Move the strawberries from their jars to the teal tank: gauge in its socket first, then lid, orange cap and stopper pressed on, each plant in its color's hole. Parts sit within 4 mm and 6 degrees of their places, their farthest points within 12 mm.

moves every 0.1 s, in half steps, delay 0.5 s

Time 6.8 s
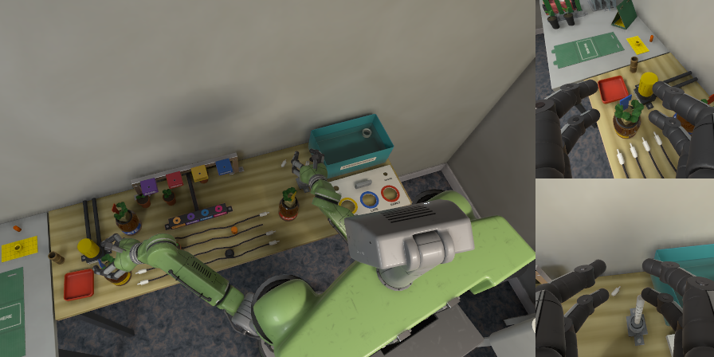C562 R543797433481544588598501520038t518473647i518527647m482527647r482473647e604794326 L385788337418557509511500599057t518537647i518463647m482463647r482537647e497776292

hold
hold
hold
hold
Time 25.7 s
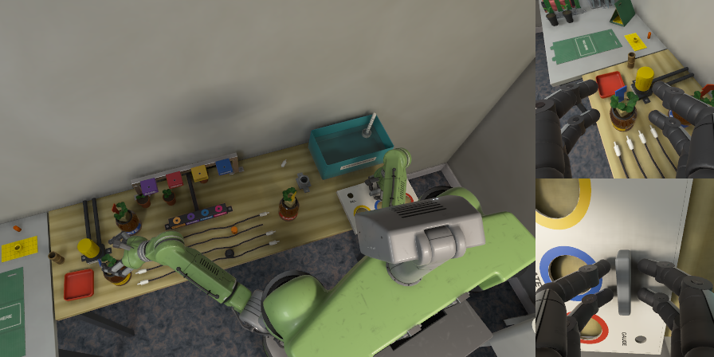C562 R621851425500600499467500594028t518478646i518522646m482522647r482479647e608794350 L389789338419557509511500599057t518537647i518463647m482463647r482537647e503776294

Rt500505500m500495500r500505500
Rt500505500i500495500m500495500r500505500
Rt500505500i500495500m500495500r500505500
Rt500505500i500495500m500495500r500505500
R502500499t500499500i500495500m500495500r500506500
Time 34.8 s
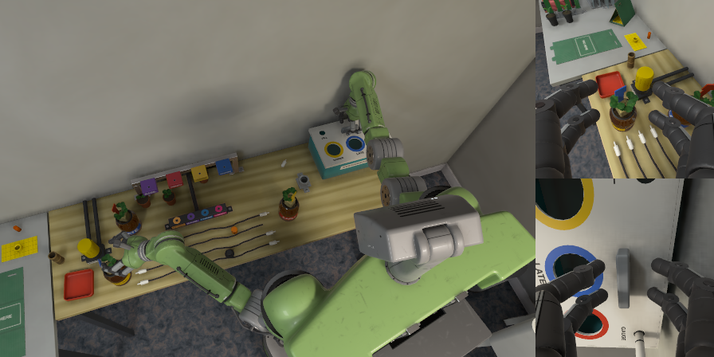C562 R590817483501600497470503595046t519472647i518534647m482531647r482472646e597755407 L389789338419557509511500599057t518537647i518463647m482463647r482537647e503776294

R408492427500514521500
R411492428500514521500
R411494428500514521500
R408494427498514522500
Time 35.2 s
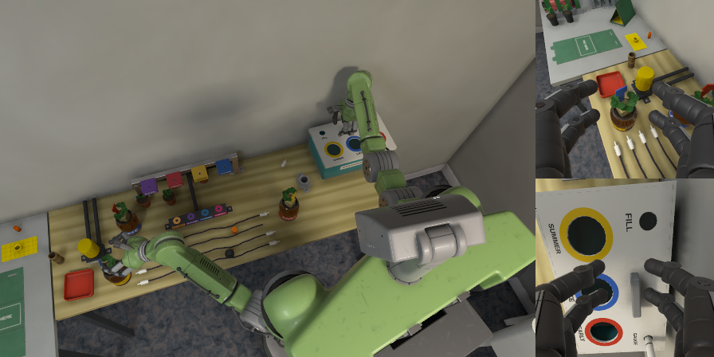C562 R579811475493600498475500597041t519472647i518529647m482529646r482472646e595761400 L389789338419557509511500599057t518537647i518463647m482463647r482537647e503775294

R408496427499514523500
R411498428501512522500
R412500427500514521500
R412500427500514521500
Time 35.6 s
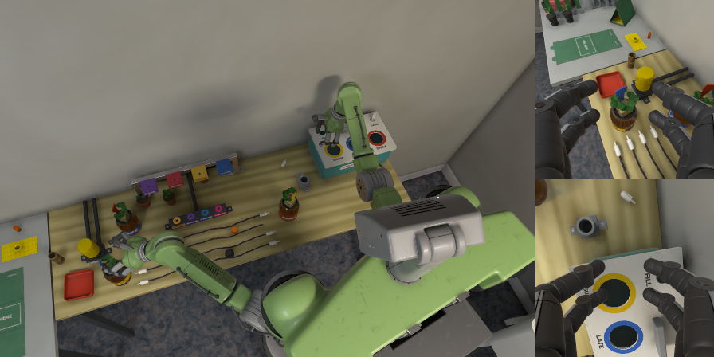C562 R558808459478597502487495599040t519472647i518528647m482529646r482472646e590771385 L389789338419557509511500599057t518537647i518463647m482463647r482537647e503775294

R413502424501514522500
R417506422501514522500
R420510420503514521500e504536441
R424514419503514521500e508536439
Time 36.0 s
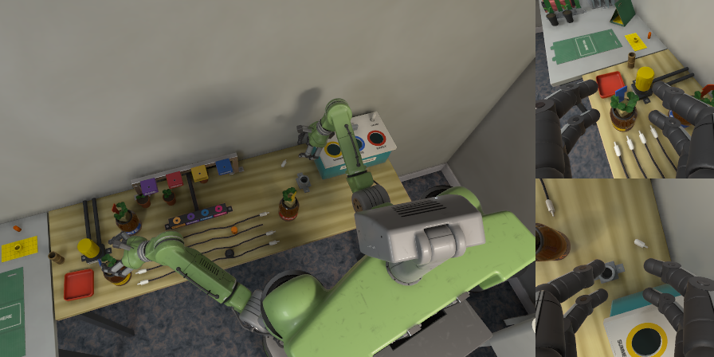C562 R540808446465594505496493600040t519472647i518528647m482529646r482472646e589776376 L389789338419557509511500599057t518537647i518463647m482463647r482537647e503775294

R429522416501514522500
R434528416501512522500
R441540413501514522500
R448546412503514521500
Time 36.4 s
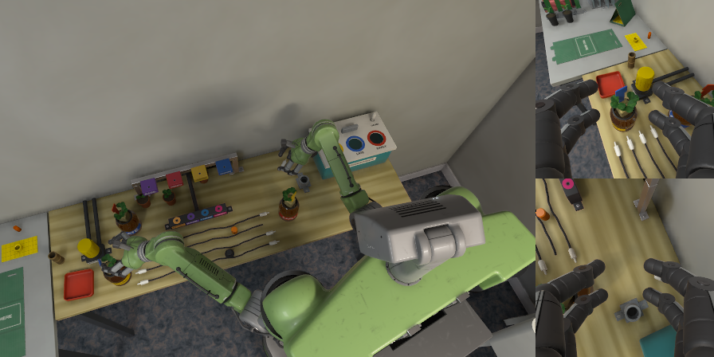C562 R519808429451587511509493599040t519472647i518528647m482529646r482472646e588784360 L389789338419557509511500599057t518537647i518463647m482463647r482537647e503776294

R455556413503514521500
R460564415502514524500
R467572418501514522500
R473576421503512521500
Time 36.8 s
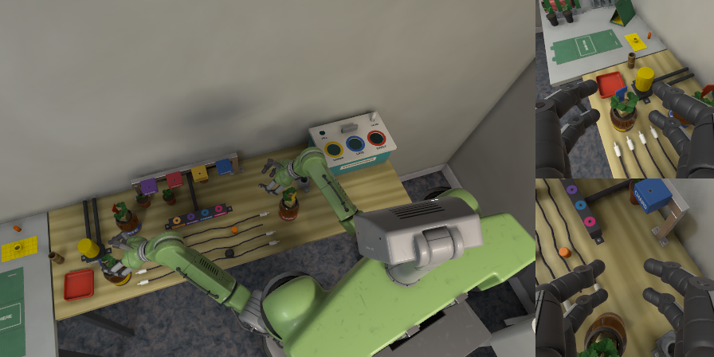C562 R503813412441579518520494598040t519472647i518528647m482529646r482472646e592790346 L389789338419557509511500599057t518537647i518463647m482463647r482537647e503776294

R480572429502512520500
R485564440501510515500
R490548457501506511500
R494532472500504509500
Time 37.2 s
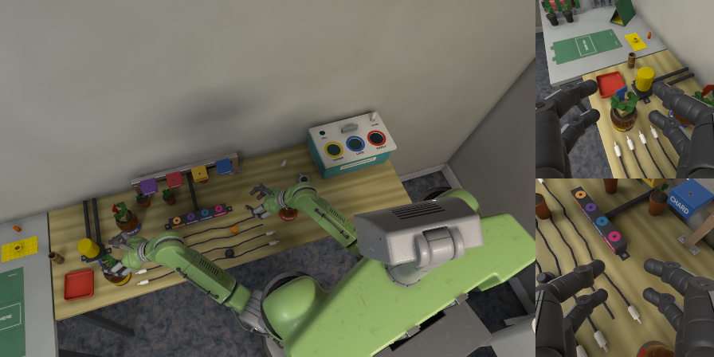C562 R493825394432568526532496595040t519472647i518528647m482529646r482472646e601795335 L389789338419557509511500599057t518537647i518463647m482463647r482537647e503776294

hold
R500504496
R502498499
hold
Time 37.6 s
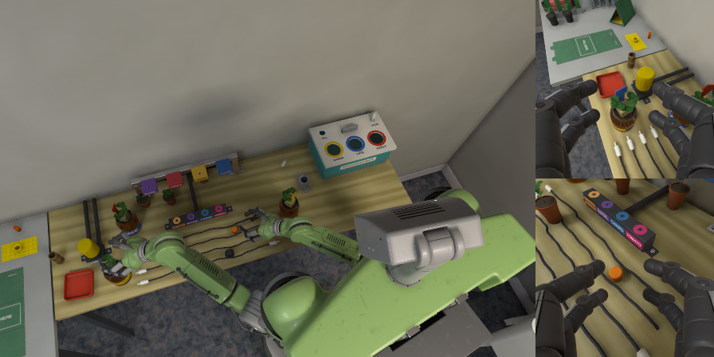C562 R489838382427560532539499592040t519472647i518528647m482529646r482472646e606797333 L389789338419557509511500599057t518537647i518463647m482463647r482537647e503776294

hold
hold
R503500501
R504500503
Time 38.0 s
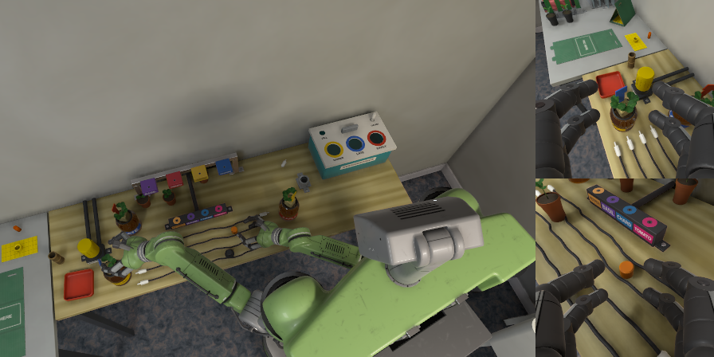C562 R487842378425557534541500591040t519472647i518528647m482529646r482472646e607798332 L389789338419557509511500599057t518537647i518463647m482463647r482537647e503776294

R504500503
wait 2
R493506504
R481514511
R467524515
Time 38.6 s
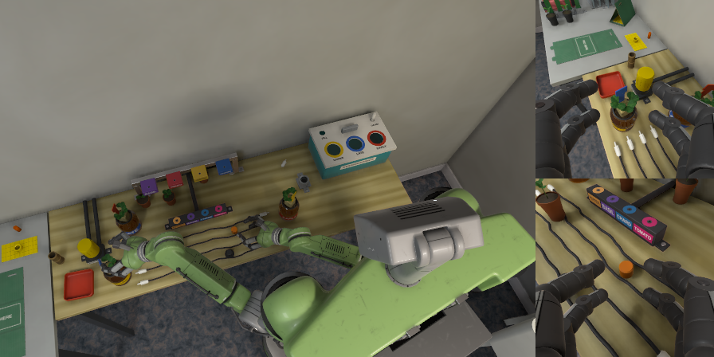C562 R488842379425557533541500591040t519472647i518528647m482529646r482472646e607798332 L389789338419557509511500599057t518537647i518463647m482463647r482537647e503776294

R458530518
R456530519
R464528517
R474520512
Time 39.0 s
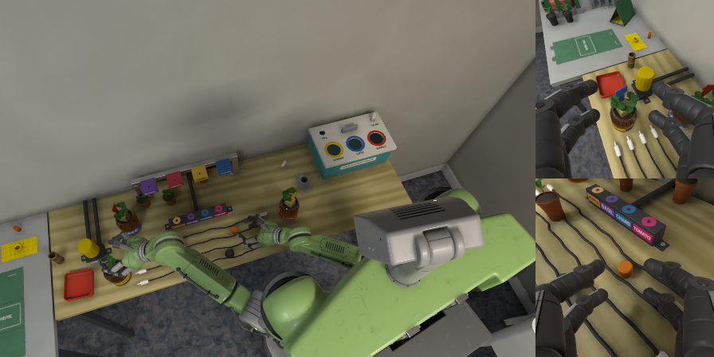C562 R487843379425557533541500591040t519472647i518528647m482529646r482472646e606798333 L389789338419557509511500599057t518537647i518463647m482463647r482537647e503776294

R486512508
R495504503
hold
hold
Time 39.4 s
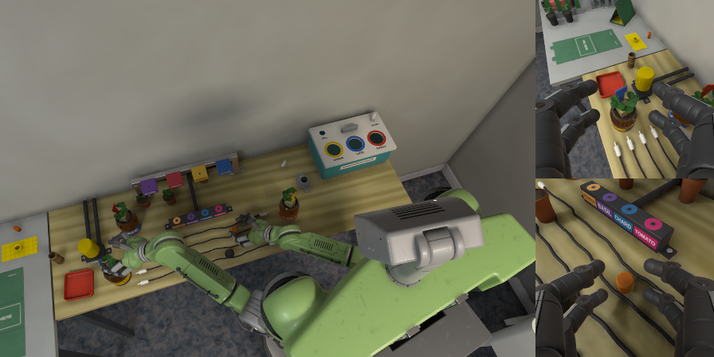C562 R479849383425557533541500591040t519472647i518528647m482529646r482472646e597798336 L389789338419557509511500599057t518537647i518463647m482463647r482537647e503776294

Rt500503500i500497500m500498500r500502500
R502500499t500505500i500495500m500495500r500504500
Rt500505500i500495500
Rt500505500i500495500m500495500r500504500
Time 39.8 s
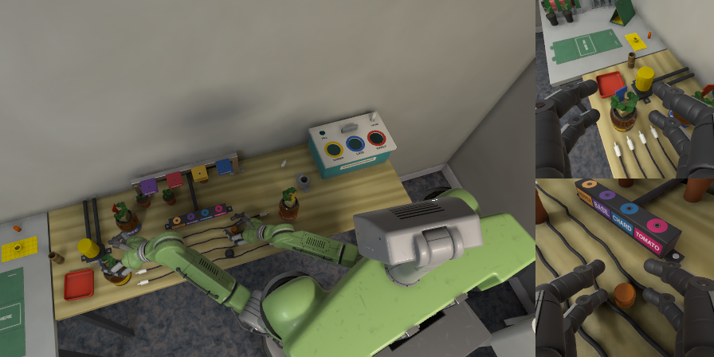C562 R474852385425557533541500591040t519472647i518528647m482529646r482472646e592798338 L389789338419557509511500599057t518537647i518463647m482463647r482537647e503776294

Rt500505500i500495500m500495500r500504500
Rt500505500i500495500m500495500r500504500
Rt500505500i500495500m500495500r500504500
Rt500505500i500495500m500495500r500504500
R503488501t500505500i500495500m500495500r500504500
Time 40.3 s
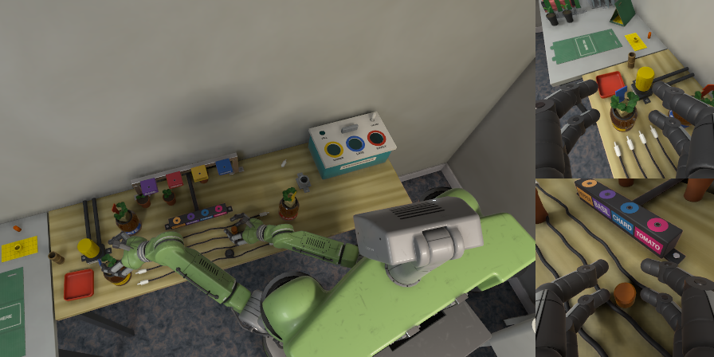C562 R474852385425557533541500591032t519476647i518524647m482525646r482475646e591798338 L389789338419557509511500599057t518537647i518463647m482463647r482537647e503776294

R505474504500502500500t500505500i500495500m500501500r500499500
R511456512500504500500t500505500i500495500m500501500
R519444522502504499500t500505500i500495500
R526428536500506500500t500505500i500495500
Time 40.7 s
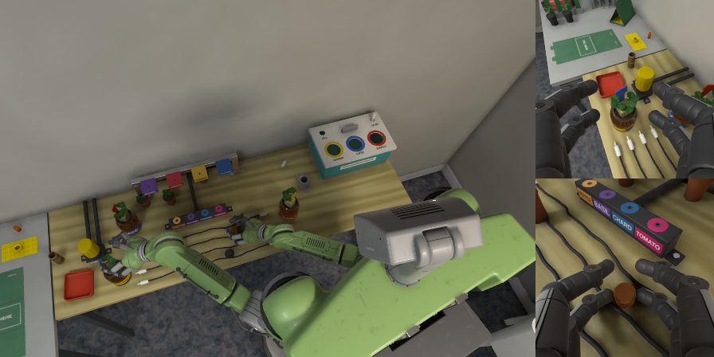C562 R474852385425557533541500591018t519483647i518518647m482519647r482480646e591798338 L389789338419557509511500599057t518537647i518463647m482463647r482537647e503776294

R534420550500508500500t500505500i500495500
R540416560500510500500i500495500
R544420565500510500500t500503498i500496498m500494498r500504499
R548424567501512502500t500510495i500486493m500483494r500515495
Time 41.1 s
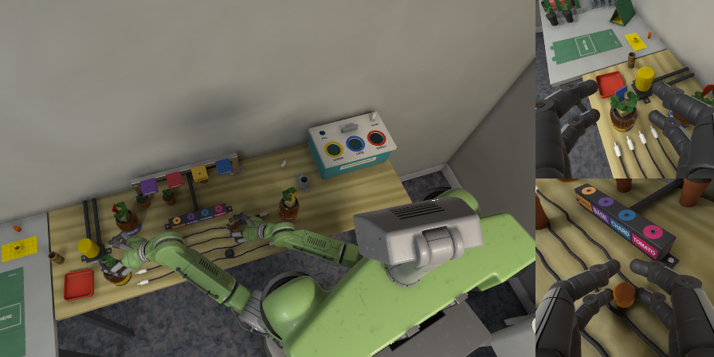C562 R475848386426558534542500591008t519489647i518513647m482519647r482479647e593797338 L389789338419557509511500599057t518537647i518463647m482463647r482537647e503776294

R552430570500512500500t500502500i500496500m500495500r500504501
R555438572502512499500m500499502r500501502
R560446577502512499500t500501500i500497500m500501503r500500502
R566458580500512500500m500497501r500504500
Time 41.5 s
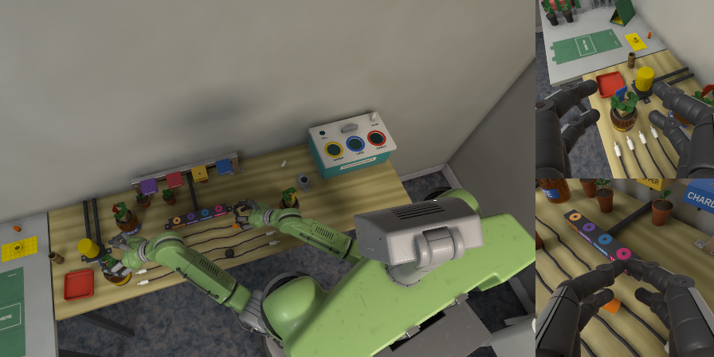C562 R482832396428558538547500588000t519494647i518508647m482519647r482479646e596796337 L389789338419557509511500599057t518537647i518463647m482463647r482537647e503776294

R570468583500510500500m500495500r500505500
R574476581502510499500m500494500r500505500
R576482581502512499500r500505500
R580490580500512500500r500505500
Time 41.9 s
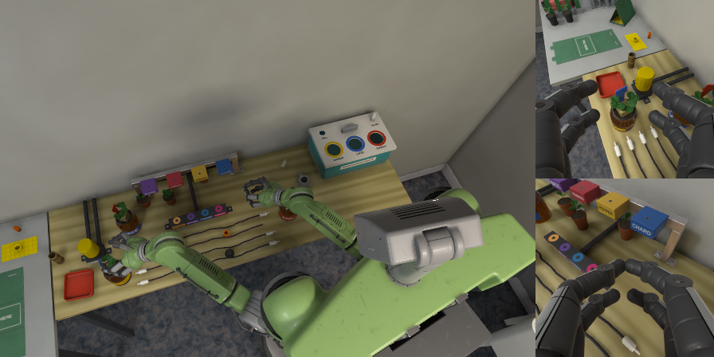C562 R492817411431557544553500585000t519494647i518507648m482511646r482486646e597794339 L389789338419557509511500599057t518537647i518463647m482463647r482537647e503776294

R582494579500510500500i500496498m500498499r500501500
R582494576500510500500t500505498i500492497m500494498r500504498
R586494574502512499500i500493497
R588496570502512499500i500493497m500494498
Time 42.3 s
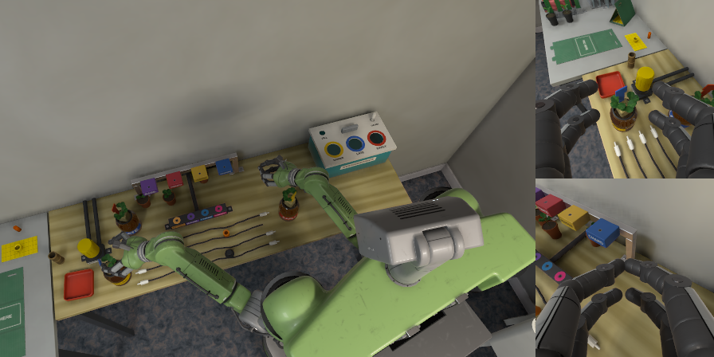C562 R507810428434558549559500580000t519494647i518507648m482507647r482490647e597793342 L389789338419557509511500599057t518537647i518463647m482463647r482537647e503776294

R591498567500512500500i500494497m500495498
R593494563500510500500t500504498
R595494558500510500500
R598492554502512499500
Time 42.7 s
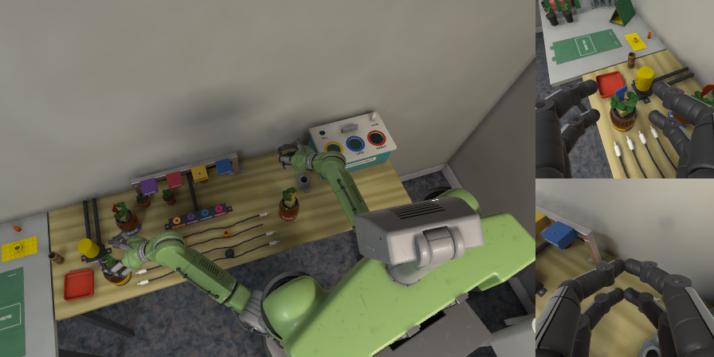C562 R526808447438557554566500575000t519494647i518506648m482505647r482492647e598792347 L389789338419557509511500599057t518537647i518463647m482463647r482537647e503776294

R599492553502512499500t500504498m500495497r500505498
R601490552500510500500
R602492549500510500500
R601492547500512500500
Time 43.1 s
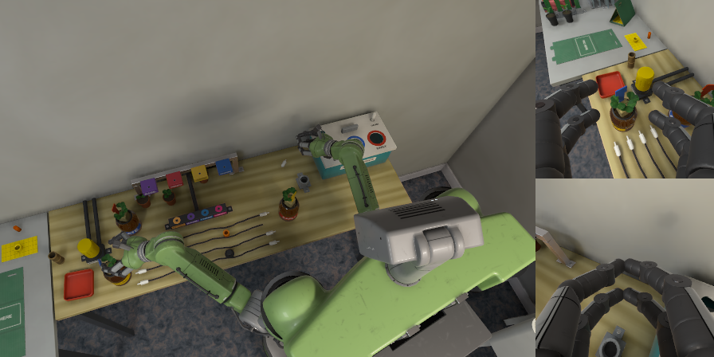C562 R545808461442557558571500570000t519494647i518506647m482504647r482492647e600791353 L389789338419557509511500599057t518537647i518463647m482463647r482537647e503776294

R601492547500512500500
R601490547502512499500t500503498
R599490548501512497500r500504498
R599490548499512498500i500495497m500496498
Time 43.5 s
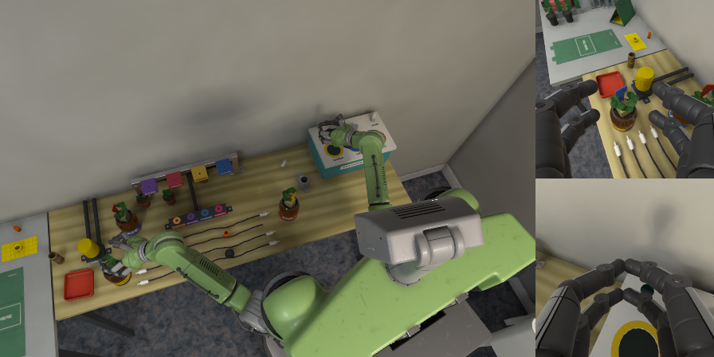C562 R563806471446557562576500566000t519494647i518506647m482504647r482492647e603789358 L389789338419557509511500599057t518537647i518463647m482463647r482537647e503776294

R600492550500510500500
R597494548500510500500
R589496543500510500500i500495498
R571498534502510499500
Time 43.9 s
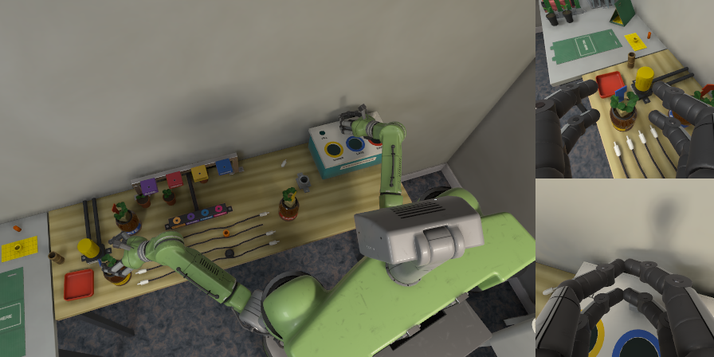C562 R585805481451557566580500559000t519494647i518506647m482504646r482492647e608787365 L389789338419557509511500599057t518537647i518463647m482463647r482537647e503776294

R552502524501508497500t500503498
R530504513i500495498
R514506504
hold
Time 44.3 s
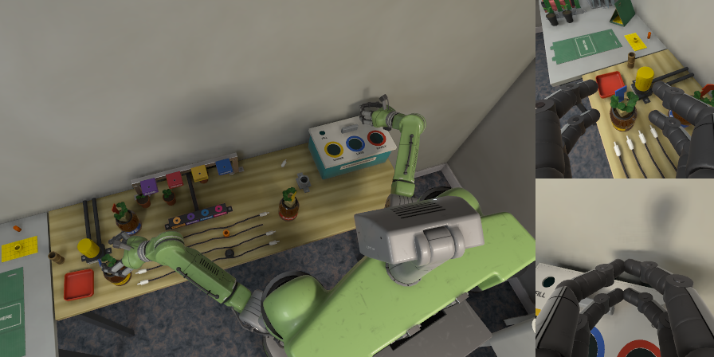C562 R608804493456557569585500553000t519494646i518506646m482505646r482492646e617780377 L389789338419557509511500599057t518537647i518463647m482463647r482537647e503776294

hold
Rt500503499i500496498m500496498
R499498498r500503498
R498498496t500502499m500497498
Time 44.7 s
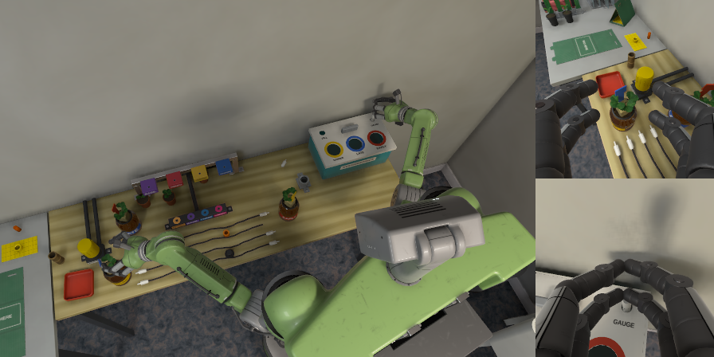C562 R618804498459557571587500550000t519494646i518506647m482505646r482492646e620778380 L389789338418557509511500599057t518537647i518463647m482463647r482537647e503776294

R488496491t500496500i500503500m500503500r500497500
R476496481497498499500t500484501i500516501m500516501r500487501
R455494468495496496500t500477500i500524501m500523501r500480501
R436496453494494494500m500520500
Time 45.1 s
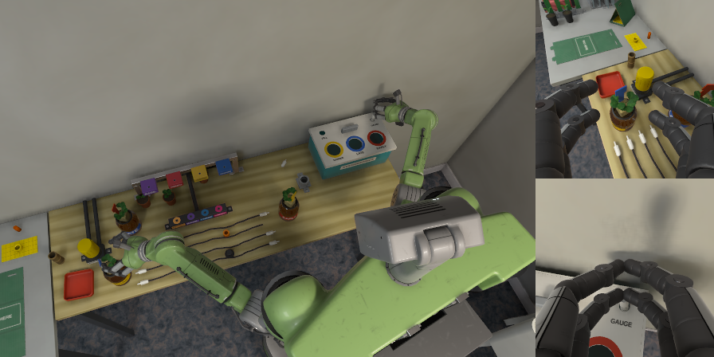C562 R618805498460557571587499549000t519494646i518506646m482505646r482492646e620778381 L389789338419557509511500599057t518537647i518463647m482463647r482537647e503776294

R418496442492494493500i500511500
R408496436491492491500t500498500
R403498434490492490500i500500499
R403500434490492490500t500501500
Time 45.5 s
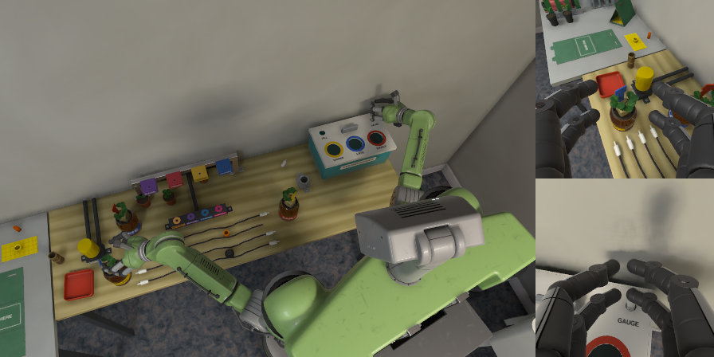C562 R613805495460559570586499550024t519479647i518519647m482517647r482481647e618780378 L389789338418557509511500599057t518537647i518463647m482463647r482537647e503776294

R403502434489490492500
R403504434489490492500t500501500
R401506435489490492500r500501500
R403506434491490491500t500501500i500499500m500499500
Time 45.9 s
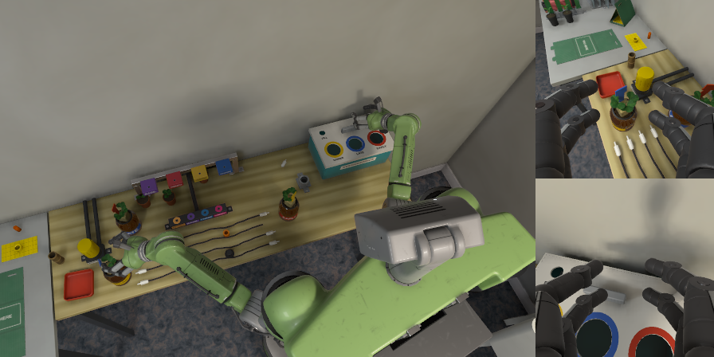C562 R595805483461566564584497554043t519470646i518530647m482529646r482471647e610783369 L389789338419557509511500599057t518537647i518463647m482463647r482537647e503776294

R405506434491492491500
R405506434488492491500
R404508432488490491500e476502486
R405510431489490492500e477502487
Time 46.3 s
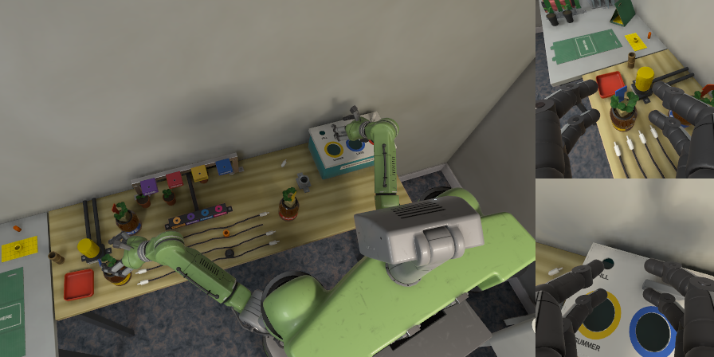C562 R577806471462572558581496559042t519471646i518529646m482529646r482471647e605784362 L389789338419557509511500599057t518537647i518463647m482463647r482537647e503776294

R408512432489492492500e475498488
R410512431489492492500e473494492
R411516428491490491500e472498495
R411516428491490491500
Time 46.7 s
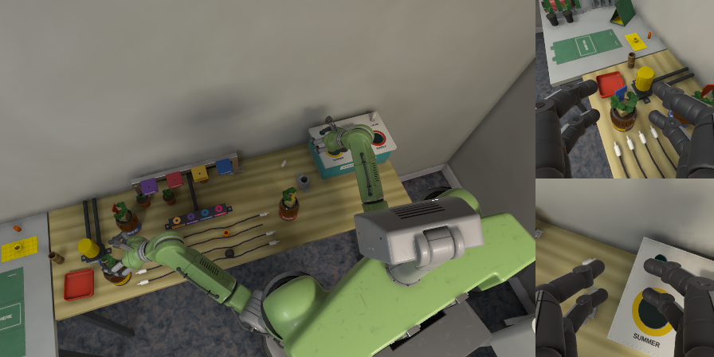C562 R556807457464579550577495564040t519472646i518528646m482528646r482472647e599784356 L389789338419557509511500599057t518537647i518463647m482463647r482537647e503776294

R411518428489492492500
R412522427489492492500
R416526425489492492500
R417526427489492492500
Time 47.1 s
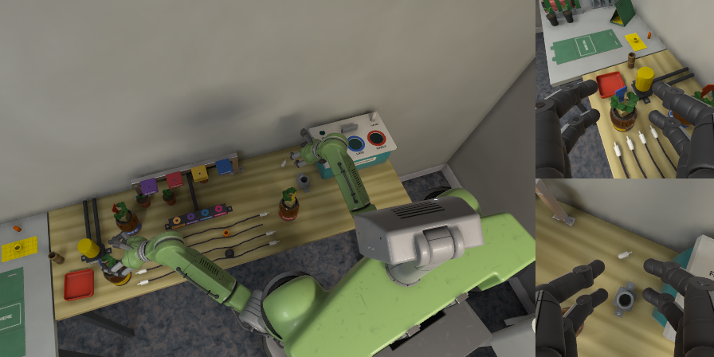C562 R536810442467584542573495569040t519472646i518528646m482528646r482472647e594784354 L389789338419557509511500599057t518537647i518463647m482463647r482537647e503776294

R417530427489490492500
R417532427491490491500
R419532426491492491500
R419532426489492492500
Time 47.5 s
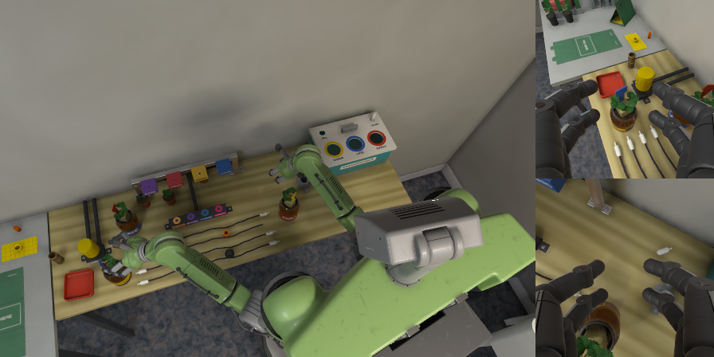C562 R515816425471590533568495574040t519472646i518528646m482528646r482472647e586783352 L389789338419557509511500599057t518537647i518463647m482463647r482537647e503776294

R420536428489492492500
R418536429489492492500
R418536429489492492500
R419536430490492494500
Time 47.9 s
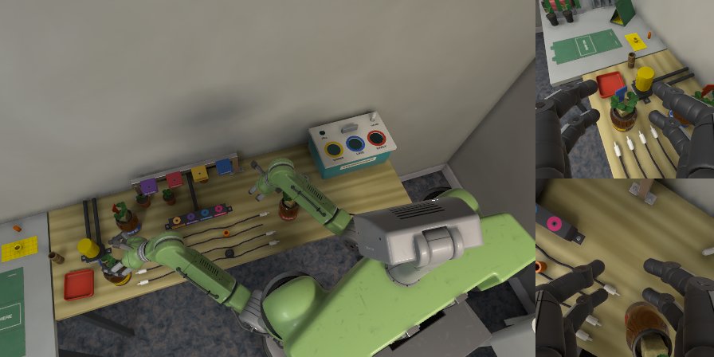C562 R499822412475593526563496577040t519472646i518528646m482528646r482472647e578781352 L389789338419557509511500599057t518537647i518463647m482463647r482537647e503776294

R429534436493492495500e430476497 Le498498501
R439528447493494495500
R457518462494496497500
R472510474496496500500
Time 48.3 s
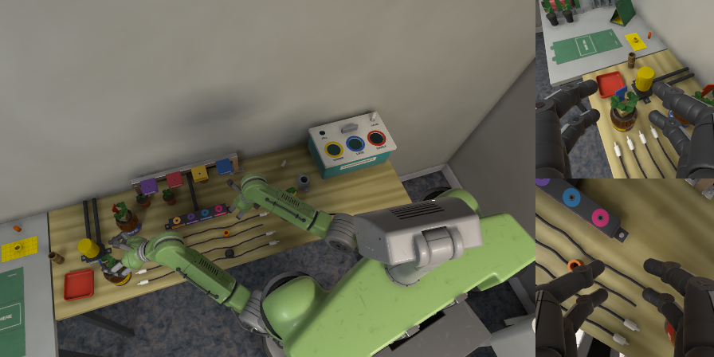C562 R481830396480596517559498581040t519472646i518528646m482528646r482472647e565777353 L389789338419557509511500599057t518537647i518463647m482463647r482537647e503776294

R491506487
hold
R503496501500500500500
hold
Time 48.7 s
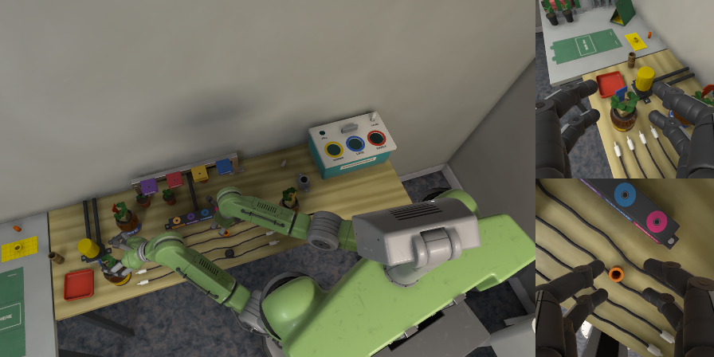C562 R467837384485598511555499584040t519472646i518528646m482528646r482472647e551771352 L388789338419557509511500599057t518537647i518463647m482463647r482537647e503776294

R502498499
R504500498
R504510500
R505520502
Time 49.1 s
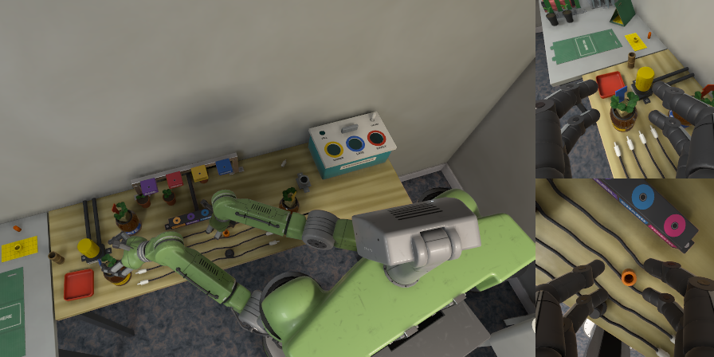C562 R464838382485598509554500584040t519472646i518528646m482528646r482472647e547768352 L389789338419557509511500599057t518537647i518463647m482463647r482537647e503776294

R505536504499500498500
R506546506
R503548505
R500544504500500500500
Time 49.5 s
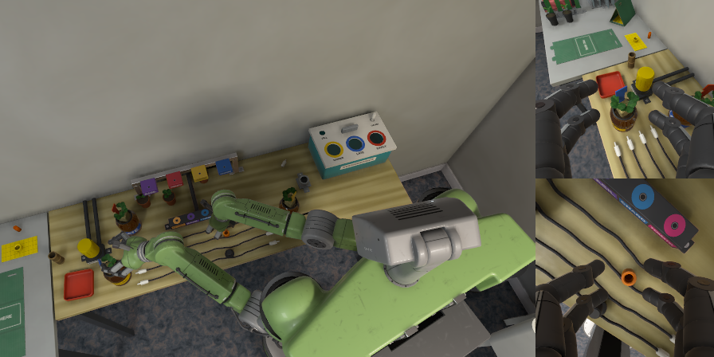C562 R464839382485598509554500584040t519472646i518528646m482528646r482472647e546768352 L389789338419557509511500599057t518537647i518463647m482463647r482537647e503776294

R499532503
R501518502
R502506499
hold
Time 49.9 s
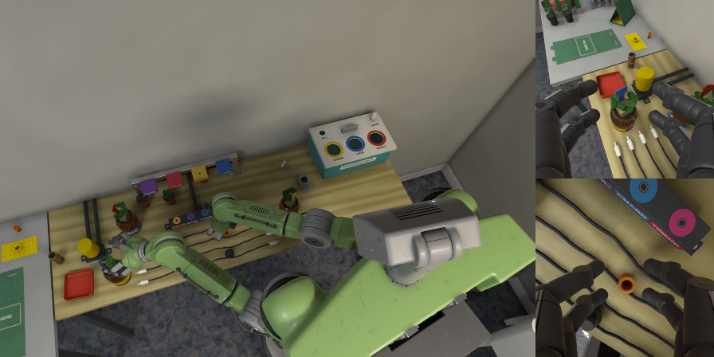C562 R464847383486599509554500584040t519472646i518528646m482528646r482472647e545768353 L389789338419557509511500599057t518537647i518463647m482463647r482537647e503776294

R504498498
hold
Rt500502500i500498500m500498500r500503500
Rt500504500i500495500m500495500r500506500
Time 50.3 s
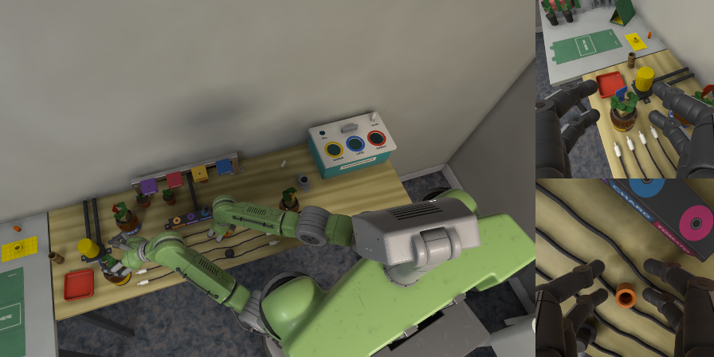C562 R464853383487599509554500584040t519472646i518528646m482528646r482472647e542767354 L389789338419557509511500599057t518537647i518463647m482463647r482537647e503776294

R502500499t500504500
Rt500504500i500495500m500495500r500506500
Rt500504500i500495500m500495500r500506500
R504498500t500504500i500496500m500496500r500506500
Rt500504500i500495500m500495500r500506499
Rt500504500i500496500m500495500r500506499
